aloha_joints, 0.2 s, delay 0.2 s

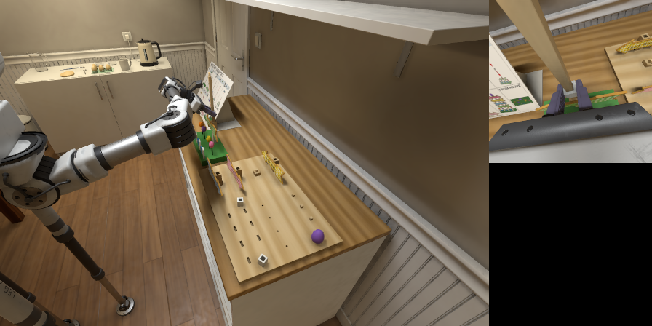R joints 1 100 -92 93 49 -90 -87, 787 392 1012, 77 0 -64, 1 -100 0, 21. Torso joints 622. Base. Camera 560 -578 1498, 29 73 -62, 93 -37 1
[0.014, 1.743, -1.601, 1.630, 0.863, -1.574, -1.520, 0.19, 0.622, 0.000, 0.000, 0.000]

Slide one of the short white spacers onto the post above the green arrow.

[0.015, 1.707, -1.631, 1.637, 0.827, -1.559, -1.495, 0.00, 0.622, 0.000, 0.000, 0.000]
